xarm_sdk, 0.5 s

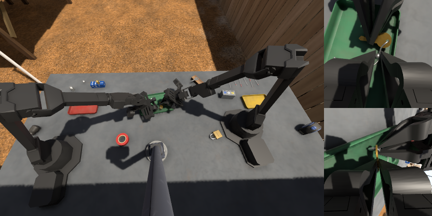R 259 -61 886, 14 77 -62, 9 62 78, 1. L 239 -31 876, 12 -55 -82, -98 -17 -3, 8. Camera -96 -10 1509, 46 -7 -88, -16 -99 0
right.set_servo_cartesian([258.8, -61.2, 885.7, 128.6, 0.7, 170.5])
right.set_gripper_position(15)
left.set_servo_cartesian([239.4, -31.0, 875.7, -177.9, -34.5, -81.2])
left.set_gripper_position(108)

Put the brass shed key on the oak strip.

right.set_servo_cartesian([258.9, -61.0, 885.7, 128.7, 0.7, 170.4])
right.set_gripper_position(0)
left.set_servo_cartesian([241.4, -3.8, 905.5, -178.0, -35.6, -79.5])
left.set_gripper_position(0)
